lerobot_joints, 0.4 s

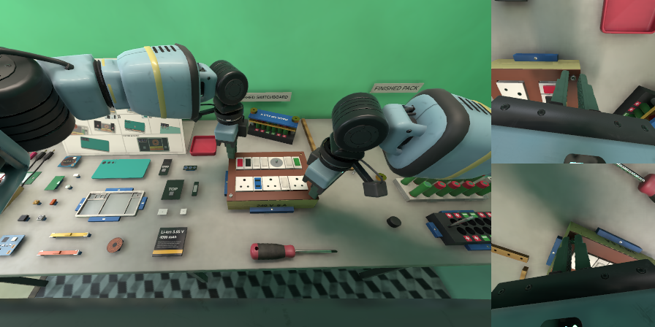R joints 114 45 -84 121 88 -94 -143, 430 -175 70, 0 0 -100, -63 77 0, 7. L joints 130 12 -107 76 104 -78 140, 568 40 67, 0 0 -100, 98 -20 -1, 16. Torso joints 371. Base. Head 0 50. Camera 204 0 448, 64 0 -77, 0 -100 0
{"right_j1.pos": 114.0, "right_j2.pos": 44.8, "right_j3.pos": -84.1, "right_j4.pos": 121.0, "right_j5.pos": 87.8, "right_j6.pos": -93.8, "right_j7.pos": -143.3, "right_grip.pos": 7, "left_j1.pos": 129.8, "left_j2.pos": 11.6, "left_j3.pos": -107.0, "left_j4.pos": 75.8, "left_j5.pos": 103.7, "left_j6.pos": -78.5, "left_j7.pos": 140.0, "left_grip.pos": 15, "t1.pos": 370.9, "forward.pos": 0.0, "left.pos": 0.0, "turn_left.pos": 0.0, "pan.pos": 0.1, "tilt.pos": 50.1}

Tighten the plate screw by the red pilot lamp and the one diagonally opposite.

{"right_j1.pos": 113.5, "right_j2.pos": 44.8, "right_j3.pos": -84.4, "right_j4.pos": 121.0, "right_j5.pos": 87.1, "right_j6.pos": -93.4, "right_j7.pos": -143.4, "right_grip.pos": 0, "left_j1.pos": 129.8, "left_j2.pos": 11.6, "left_j3.pos": -107.0, "left_j4.pos": 75.8, "left_j5.pos": 103.7, "left_j6.pos": -78.5, "left_j7.pos": 140.5, "left_grip.pos": 0, "t1.pos": 370.8, "forward.pos": 0.0, "left.pos": 0.0, "turn_left.pos": 0.0, "pan.pos": 0.1, "tilt.pos": 50.0}
